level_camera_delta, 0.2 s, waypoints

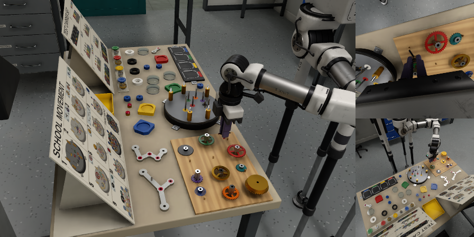R 175 645 784, 0 100 1, 24 1 -97, 10. Base. Camera 702, 3 61 79, 100 -4 0

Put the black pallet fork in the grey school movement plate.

R498496506500489500490 B500500500
